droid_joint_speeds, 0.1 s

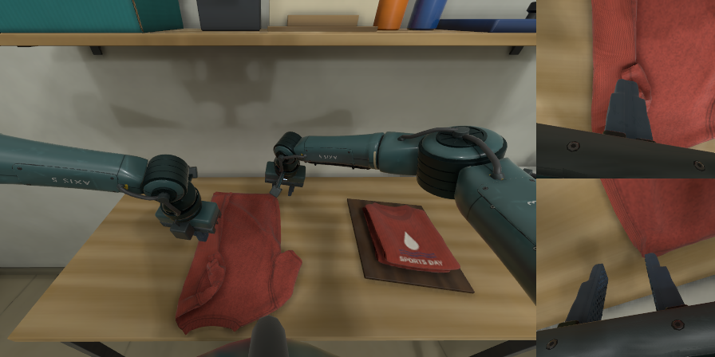R joints 92 10 -111 64 -94 61 -114, 618 -46 876, 32 2 -95, 13 99 6, 40. L joints 109 43 -120 122 -98 65 70, 414 156 914, 20 -3 -98, -17 -99 0, 0. Torso joints 378. Base. Head 0 38. Camera 116 0 1319, 79 0 -62, 0 -100 0

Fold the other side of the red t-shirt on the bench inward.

[-0.05, -0.17, -0.02, -0.23, -0.06, -0.04, -0.20, 0.64, 0.02, 0.16, -0.02, 0.10, 0.02, 0.02, -0.07, 1.00, 0.000, 0.000, 0.000, 0.00, 0.00, 0.00]
